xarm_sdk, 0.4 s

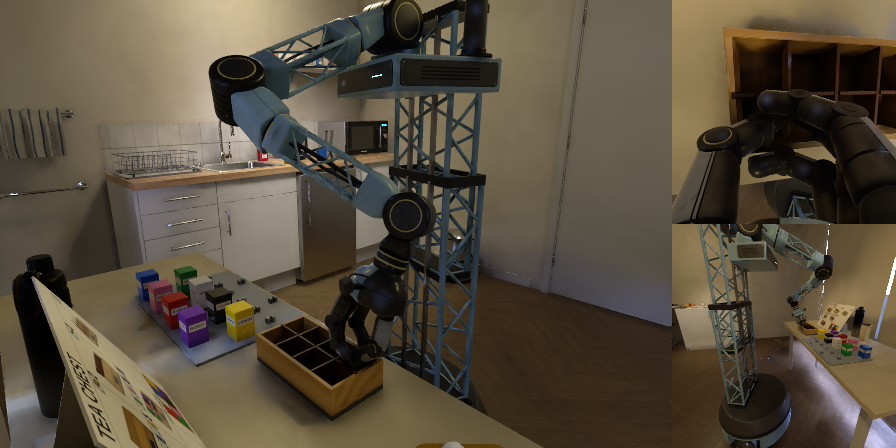R 388 460 61, 39 -7 -92, 26 -95 18, 9, tips 0 -11 175, 30 -15 154, 0 21 177, -30 -23 134. Base. Camera 648 1061 481, -35 -90 -25, -93 37 -2
arm.set_servo_cartesian([388.4, 460.4, 60.9, 168.7, -20.8, 19.7])
arm.set_gripper_position(48)
arm.move_thumb(0.0, -10.6, 175.2)
arm.move_index(30.3, -14.9, 153.9)
arm.move_middle(0.0, 21.2, 177.1)
arm.move_ring(-30.3, -22.9, 134.0)
base.move(0.0, 0.0, 0.0)

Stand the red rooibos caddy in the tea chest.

arm.set_servo_cartesian([400.6, 446.2, 126.5, 169.5, -21.4, 23.6])
arm.set_gripper_position(60)
arm.move_thumb(0.0, -11.6, 175.2)
arm.move_index(30.3, -14.7, 154.4)
arm.move_middle(0.0, 22.2, 178.1)
arm.move_ring(-30.3, -23.4, 134.7)
base.move(0.2, 0.0, 0.0)
